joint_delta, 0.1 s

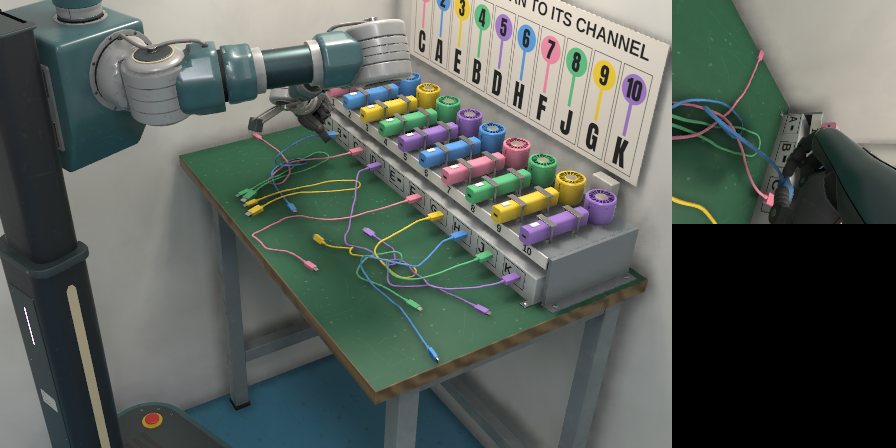R joints 96 38 -124 115 -157 50 -135, 557 -68 85, 46 -34 -82, 56 83 -3, 4, tips 18 34 107, 18 61 108, 6 45 63, -10 43 56, -22 42 51. Torso joints 699. Base. Camera -626 -1095 892, 64 54 -55, 65 -76 0

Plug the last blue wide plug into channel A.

R488450504438503422466496t502520487i504482488m500500500r500500500l501499500 B500500500
